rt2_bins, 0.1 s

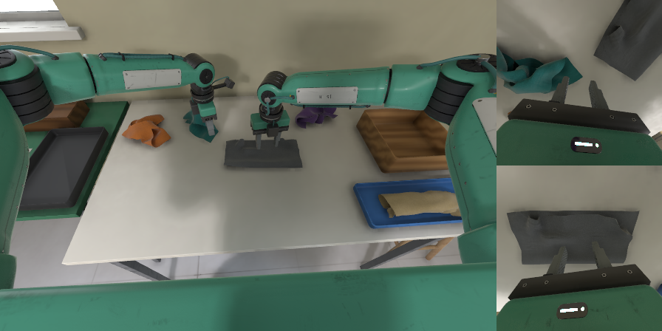R 610 -92 50, 0 1 -100, 14 -99 -1, 50. L 686 105 65, 0 0 -100, -96 -28 0, 41. Head -3 53. Camera 131 -4 572, 60 -3 -80, -5 -100 0

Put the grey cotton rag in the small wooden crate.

0 126 133 127 128 128 117 139 130 132 127 128 128 128 160 128 128
